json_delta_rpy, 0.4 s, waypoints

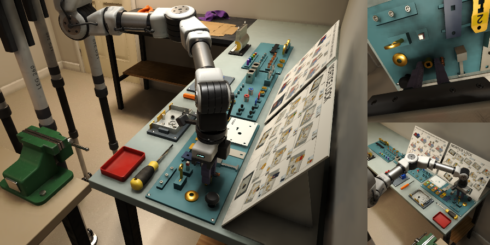R 804 -243 26, 0 0 -100, 3 100 0, 26. Camera 967 -725 529, -36 75 -56, 91 42 -2

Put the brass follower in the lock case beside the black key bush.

{"arm": {"position": {"x": 0.0, "y": 0.0, "z": -2.0}}}
